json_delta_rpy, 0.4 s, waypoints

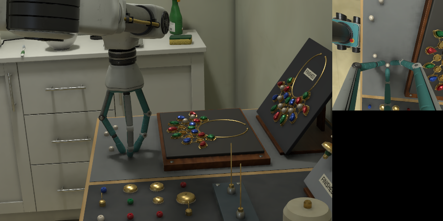R 454 -66 11, 0 0 -100, 94 -33 0, 18, tips 0 -15 199, 13 8 199, -14 8 199. Base. Camera 569 -1212 489, -2 95 -32, 100 1 -4

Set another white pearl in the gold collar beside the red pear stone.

{"arm": {"position": {"x": -0.1, "y": -0.6, "z": -3.1}, "rotation": {"roll": 0.1, "pitch": -0.1, "yaw": 0.0}, "grip": 0.06, "thumb": {"thumb_x": 0.0, "thumb_y": 4.1, "thumb_z": 0.5}, "index": {"index_x": -3.0, "index_y": -2.0, "index_z": 0.9}, "middle": {"middle_x": 3.0, "middle_y": -2.0, "middle_z": 0.9}}, "base": {"forward": 0.1, "left": 0.0, "turn_left": 0.0}}
